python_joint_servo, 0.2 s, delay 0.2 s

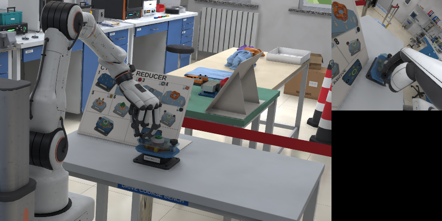R joints -5 10 109 -64 88 90, 544 -92 946, 0 -1 -100, -9 -100 1, 15, tips 12 45 175, 34 82 178, 8 80 177, -14 60 80, -31 59 72. Torso joints 436. Base. Camera -1169 -852 1565, 89 36 -27, 39 -92 7
arm.servo_j([-0.093, 0.170, 1.898, -1.118, 1.531, 1.572])
arm.gripper.move(0.015)
arm.move_thumb(0.012, 0.045, 0.175)
arm.move_index(0.034, 0.082, 0.178)
arm.move_middle(0.008, 0.080, 0.177)
arm.move_ring(-0.014, 0.060, 0.080)
arm.move_little(-0.031, 0.059, 0.072)
torso.move(0.436)
base.move(0.000, 0.000, 0.000)

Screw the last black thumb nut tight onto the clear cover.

arm.servo_j([-0.092, 0.181, 1.891, -1.110, 1.535, 1.574])
arm.gripper.move(0.021)
arm.move_thumb(0.012, 0.042, 0.175)
arm.move_index(0.034, 0.085, 0.177)
arm.move_middle(0.008, 0.084, 0.178)
arm.move_ring(-0.014, 0.060, 0.079)
arm.move_little(-0.030, 0.059, 0.072)
